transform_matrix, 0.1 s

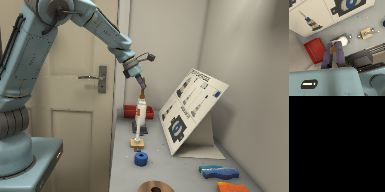R 522 159 1045, 56 -14 -82, -25 -97 0, 10. Camera 434 -650 1222, 11 96 -26, 99 -9 9
matrix: 0.791 -0.250 0.558 0.522 -0.205 -0.968 -0.143 0.159 0.576 -0.001 -0.817 1.045; gripper: 0.010

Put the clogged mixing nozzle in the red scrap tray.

matrix: 0.792 -0.250 0.558 0.522 -0.204 -0.968 -0.144 0.159 0.576 0.000 -0.818 1.053; gripper: 0.000
